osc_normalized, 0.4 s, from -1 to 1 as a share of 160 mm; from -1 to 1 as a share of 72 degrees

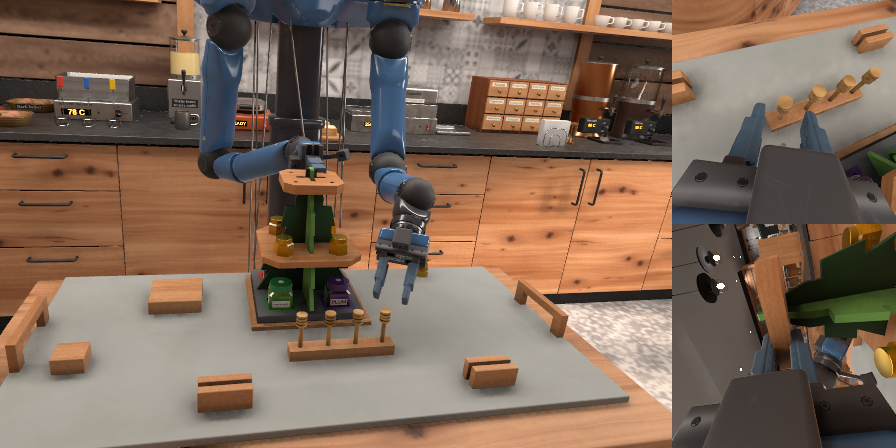R 494 -46 275, 100 1 0, 0 0 -100, 18. L 715 58 117, 68 -39 -62, -50 -87 0, 42. Base. Camera 1493 -255 541, -91 23 -34, 22 97 8

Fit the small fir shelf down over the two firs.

[0.004, 0.000, -0.216, 0.000, 0.000, 0.000, 0.99, 0.000, 0.000, 0.000, 0.000, 0.000, 0.000, 0.11, 0.000, 0.000, 0.000]
